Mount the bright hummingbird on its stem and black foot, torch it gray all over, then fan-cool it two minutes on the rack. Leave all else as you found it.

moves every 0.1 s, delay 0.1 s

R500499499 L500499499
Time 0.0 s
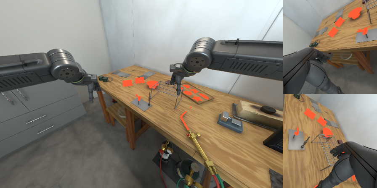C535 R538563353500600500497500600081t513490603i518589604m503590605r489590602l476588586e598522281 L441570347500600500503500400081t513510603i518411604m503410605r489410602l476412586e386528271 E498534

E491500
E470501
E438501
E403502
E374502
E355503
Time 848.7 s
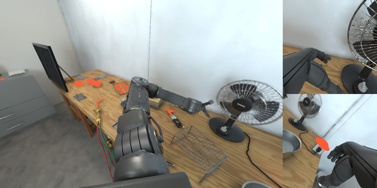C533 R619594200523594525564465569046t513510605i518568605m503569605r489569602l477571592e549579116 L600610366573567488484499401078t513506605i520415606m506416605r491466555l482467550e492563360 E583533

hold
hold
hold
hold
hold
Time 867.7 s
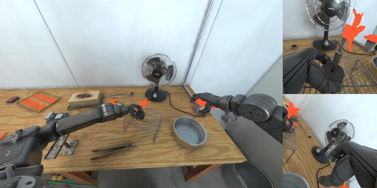C539 R566592335484594531457465583046t513510605i518568605m503569605r489569602l477571592e622577241 L494619344573567488484500401052t513494604i520430605m505429605r491464547l482465542e392593290 E513539

Lt500501500i500498500m500498500
Lt500502500i500498500m500498500
Lt500507500i500494500m500494500r500500501l500500501
Lt500510500i500489500m500489500r501503503l501503503
Lt500509500i500490500m500489500r500502505l500501503
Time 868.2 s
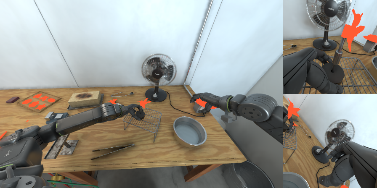C539 R566592335484594531457465583046t513510605i518568605m503569605r489569602l477571592e622577241 L494619344573567488484500401062t513499605i520425605m505424606r491464548l481465543e392593290 E513539

Li500493500m500494500r500501503l501502503
Lr500500502l500500504
Lr500500502
hold
Lr500500502l500500501
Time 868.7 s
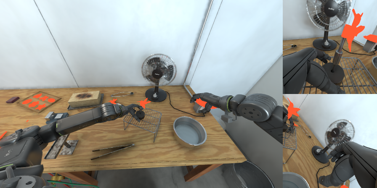C539 R566592335484594531457465583046t513510605i518568605m503569605r489569602l477571592e622577241 L494619344573567488484500401078t513506604i521416605m505416606r492466553l482467549e392593290 E513539

Lr500500502
Li499500500l501500501
Lr500500502
Lr500500501
hold
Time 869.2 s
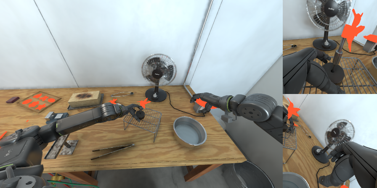C539 R566592335484594531457465583046t513510605i518568605m503569605r489569602l477571592e622577241 L494619344573567488484500401078t513506604i520415605m505416606r492466555l482467550e392593290 E513539

L498499499
L492498500
L483496501
L472493503
L464490505
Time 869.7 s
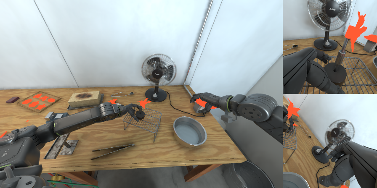C539 R566592335484594531457465583046t513510605i518568605m503569605r489569602l477571592e622577241 L491619345573567488484500401078t513506604i520415605m505416606r492466555l482467550e391591289 E513539

L460485506
L459481506
L461476505
L464472505
L467467504
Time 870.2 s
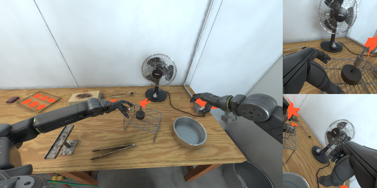C539 R566592335484594531457465583046t513510605i518568605m503569605r489569602l477571592e622577241 L477612347573567488484500401078t513506604i520415605m505416606r492466555l482467550e382580284 E513539

L470465504
L472462504
L474464503
L478468502
L483475501
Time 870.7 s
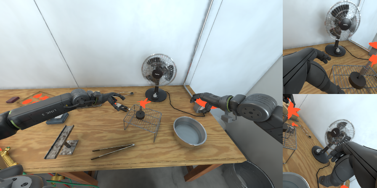C539 R566592335484594531457465583046t513510605i518568605m503569605r489569602l477571592e622577241 L465599349573567488485500401078t513506604i520415605m505416606r492466555l482467550e377569278 E513539

L489484501
hold
hold
hold
hold
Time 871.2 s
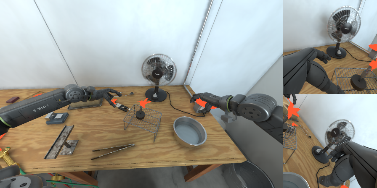C539 R566592335484594531457465583046t513510605i518568605m503569605r489569602l477571592e622577241 L462594350573567488484500401078t513506604i520415605m505416606r492466555l482467550e376566276 E513539

hold
Rt500499500i500502500m500498499
Rt500494501i499508501m500487494r500492498l501497500
Rt500487500i497515500m501475481r501476488l503481497
Rt500483498i496516498m502472469r502466468l506465483
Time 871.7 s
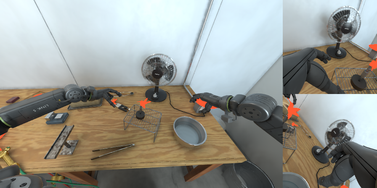C539 R566592335484594531457465583049t512506605i517574606m503560601r490564601l477568592e622577241 L462594350573567488484500401078t513506604i520415605m505416606r492466555l482467550e376566276 E513539

Rt500486498i496511498m502482469r502476462l504467465
Ri498506498m501493480r501490469l504484464
Rl501498477
Rm500500495l500501493
Rm500500496r500500498l500500498
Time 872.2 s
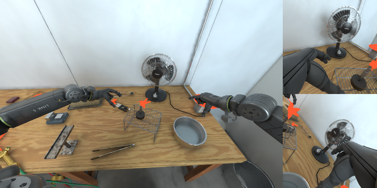C539 R566592335484594531457465583061t512490603i513589604m505536565r491534557l483533552e622577241 L462594350573567488484500401078t513506604i520415605m505416606r492466555l482467550e376566276 E513539

R501500501500501501500t500508501i500491502l500500498
R502500506499503503500t500511501i500485502m500500499r500500499
R504501514497506506500t500513501i500484501
R507503523495509509500t500512500i500488500
R510504531493513512500t500506500i499500500
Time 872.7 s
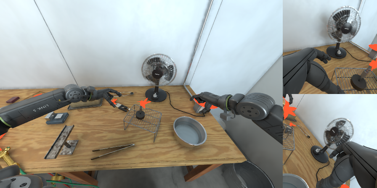C539 R567592338482594530461465585040t513502605i513573605m505536562r492534556l482533550e622578243 L462594350573567488484500401078t513506604i520415605m505416606r492466555l482467550e376566276 E513539

R511505535492515514500t501514499i501488499m500500499r500500499l500500499
R512505538491516515500t500503500i500496500m500501500l500501500
R511505538491516515500i500499500m500500501l500500501
R510506539491516515500t499499500i499503500m500500501l500500501
R508508539491517515500r500500501
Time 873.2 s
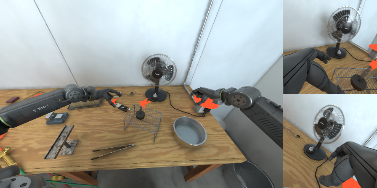C539 R571594352469592523484471594029t513510605i513567606m505537563r492534555l482533550e617582252 L462594349573567488484500401078t513506604i520415605m505416606r492466555l482467550e376566276 E513539

R505510540492517515500t500501500
R502513541492517515500
R499515543492517515500
R496517543491517515500
R495518543491517514500
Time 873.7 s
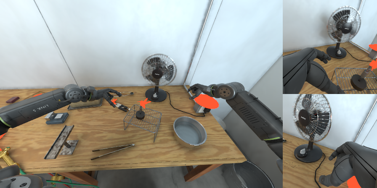C539 R572598368456587521510482598028t512511604i512567605m505537563r492533556l482533551e609585264 L462594349573567488484500401078t513506604i520415605m505416606r492466555l482467550e376566275 E513539

R494518543491517514500
R494517541492516514500
R495515535494514512500
R496511527495511509500
R498507516 L501499498
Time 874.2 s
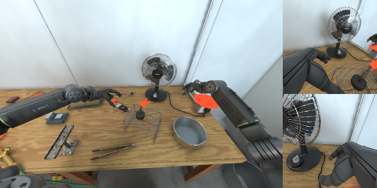C539 R569605383444580521531497595028t512511604i512567605m505537563r492533556l482533551e598586277 L462594349573567488484500401078t513506604i520415605m505416606r492466555l482467550e376566275 E513539

R499503508499504503500 L501499498
hold
hold
hold
hold
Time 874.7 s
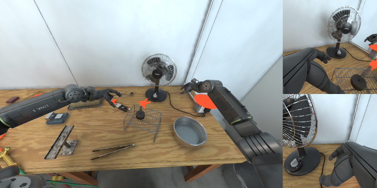C539 R569606387442579522536500593028t512511604i512567605m505537563r492533556l482533551e594585281 L462594349573567488484500401078t513506604i520415605m505416606r492466555l482467550e376566275 E513539

R501499498
R502499498 B500500501
R504499497 B500499502
R505499497500501500500 B500499504
R506499496 B500499505
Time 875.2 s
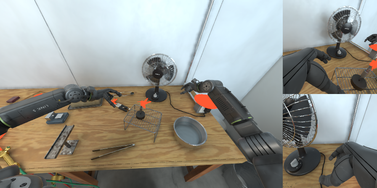C539 R569606386443579522536500593028t512511604i512567605m505537563r492533556l482533551e594585280 L462594349573567488484500401078t513506604i520415605m505416606r492466555l482467550e376566275 E513539

R507499496500502500500 B499499506
R508499495 B499498507
R510499494500502500500 B499498508
R512499493500502500500e508497494 B500498509
R513500493500503500500 B500498510
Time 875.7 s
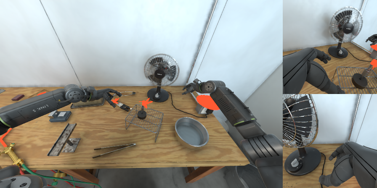C539 R572606385443579523538500593028t512511604i512567605m505537563r492533556l482533551e596586279 L462594349573567488484500401078t513506604i520415605m505416606r492466555l482467550e376566276 E513539

R514500492500503500500 B499498511
R515500491500503500500 B499497512
R517499489500503500500 B499497513
R518499489500504500500 B499497515
R520500489500504500500 B499497515
